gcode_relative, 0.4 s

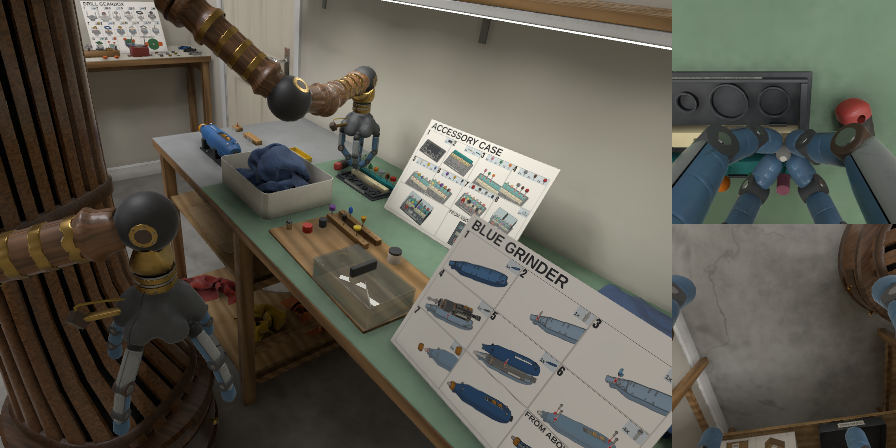R 503 -303 57, 0 0 -100, 0 100 0, 195, tips 0 -110 179, 109 0 179, 0 109 179, -109 0 179. L 506 716 54, 1 1 -100, -99 -15 -1, 13, tips 0 16 178, 16 0 178, 0 -17 178, -16 0 179. Base. Camera 903 -734 663, -26 83 -50, 94 34 7

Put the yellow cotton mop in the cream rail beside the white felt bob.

T2 G91 G1 X-0.2 Y-0.2 Z0.6 A0.0 B0.0 C0.0 S17.4
T2 M100 (thumb) 0.0 2.6 0.0
T2 M100 (index) 2.2 0.1 0.2
T2 M100 (middle) 0.0 -2.1 0.2
T2 M100 (ring) -2.6 0.0 0.2
